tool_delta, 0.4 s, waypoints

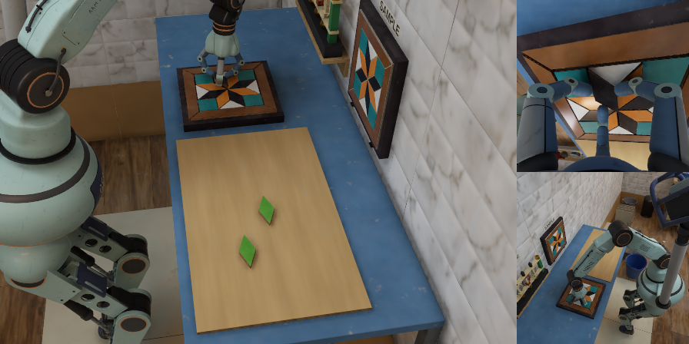R -101 971 1396, -11 99 -7, 87 7 -49, 35, tips 0 -25 132, 23 13 132, -22 12 132. Base. Camera 1003, 1 69 73, 100 -1 0

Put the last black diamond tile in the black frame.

R499499504492512500485t500502499i492497496m503501499 B500500500
